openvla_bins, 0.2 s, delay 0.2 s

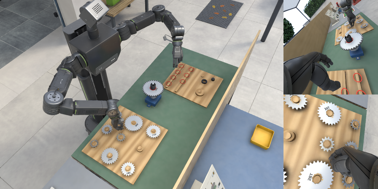R -104 182 1393, 65 19 73, -61 70 36, 0, tips 20 61 89, 18 69 105, 2 66 107, -8 27 57, -17 28 51. L 214 -206 1495, 4 63 78, 1 -78 63, 49, tips 13 -9 104, 20 -70 105, 5 -70 105, -8 -33 55, -18 -33 50. Base. Camera 1259, -4 -62 -78

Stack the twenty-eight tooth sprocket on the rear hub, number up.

132 131 135 128 128 128 0 128 128 128 128 128 128 128 128 128 128 128 128 128 128 128 128 128 128 128 128 128 154 128 128 128 128 128 128 128 128 128 128 128 128 128 128 128 128 128 128
